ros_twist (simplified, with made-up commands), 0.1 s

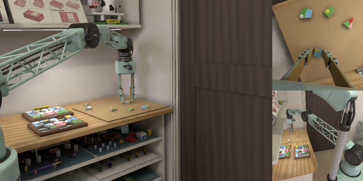R 993 527 46, 0 0 -100, -91 41 0, 48. Base. Camera -84 -884 425, 62 76 -18, 77 -64 -3

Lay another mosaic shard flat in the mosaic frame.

twist: {linear: {x: 0.000, y: 0.000, z: -0.012}, angular: {x: 0.00, y: 0.00, z: 0.00}}
gripper: {position: 0.048}
cmd_vel: {linear: {x: 0.000, y: 0.000}, angular: {z: 0.00}}
